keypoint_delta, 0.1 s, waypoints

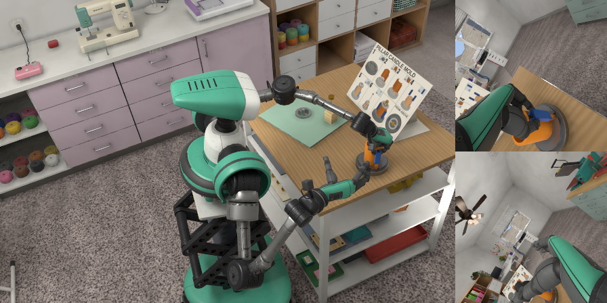R 228 914 900, 31 -8 95, 95 4 -30, 96, tips 15 -12 123, 21 106 124, 4 106 125, -13 107 122, -28 104 102. L 452 1248 1272, -4 98 21, -100 -3 -7, 7, tips 16 -29 124, 16 -57 126, 7 -45 62, -10 -43 56, -22 -42 51. Base. Camera 1369, -9 67 74, 99 14 0

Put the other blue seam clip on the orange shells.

R500500500500501500500499500 L500511500507500501492500500t502482495i503519493m500500500r500501501l501501501 B500499500
